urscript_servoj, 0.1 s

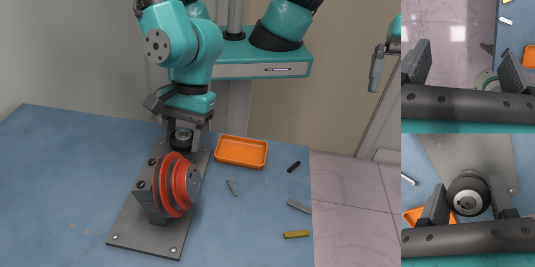R joints -3 38 109 117 -33 82, 576 -195 74, 29 -15 -95, -46 -89 1, 55. L joints -13 27 116 -57 18 -148, 660 159 231, 49 -15 -86, -44 -90 -9, 94. Camera 1033 -188 484, -75 5 -66, 6 100 0
servoj([-0.0480, 0.6564, 1.8970, 2.0410, -0.5727, 1.4246]) # right
rq_move(106) # right
servoj([-0.2205, 0.4705, 2.0183, -0.9962, 0.3097, -2.5814]) # left
rq_move(0) # left

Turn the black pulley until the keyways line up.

servoj([-0.0272, 0.6563, 1.9102, 2.0447, -0.5008, 1.2642]) # right
rq_move(131) # right
